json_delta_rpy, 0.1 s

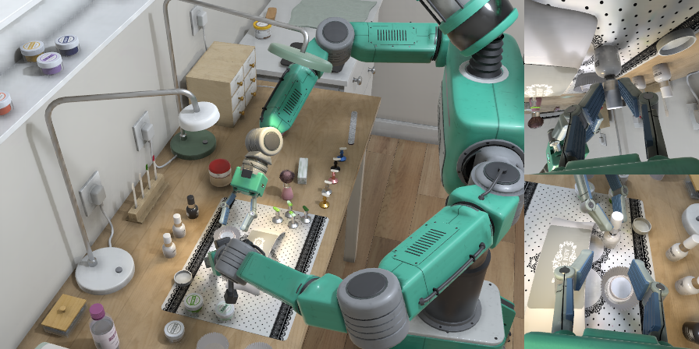R 571 197 83, 20 80 -57, 97 -25 0, 45. L 589 289 58, 40 -62 -68, 84 55 0, 19. Base. Camera 261 1226 1121, 17 -75 -64, -98 -19 -4

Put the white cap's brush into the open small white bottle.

{"left": {"position": {"x": -0.1, "y": 0.1, "z": -1.1}, "grip": 0.00}}
